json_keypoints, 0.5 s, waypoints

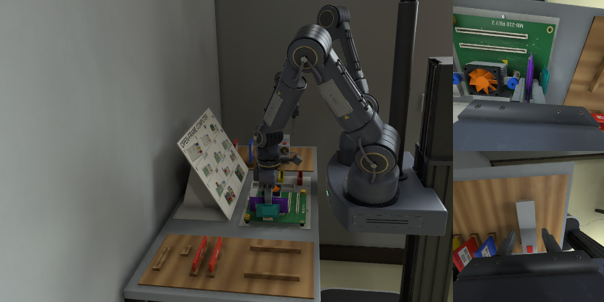R 334 -405 117, 0 0 -100, -100 -2 0, 56. L 363 132 57, 2 0 -100, 1 100 0, 15. Base. Camera 257 1326 679, 18 -92 -35, -98 -17 -5
{"right": {"points": [334.0, -405.5, 236.8, 371.7, -404.4, 116.8, 296.0, -406.0, 116.8]}, "left": {"points": [361.0, 132.6, 177.1, 363.0, 149.9, 57.1, 362.6, 114.9, 57.1]}, "base": [0.0, 0.0, 0.000]}

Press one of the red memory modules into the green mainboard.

{"right": {"points": [334.0, -405.4, 236.5, 371.7, -404.4, 116.4, 296.0, -406.0, 116.5]}, "left": {"points": [361.2, 133.1, 199.1, 363.1, 150.4, 79.1, 362.4, 115.3, 79.1]}, "base": [0.0, 0.1, 0.000]}
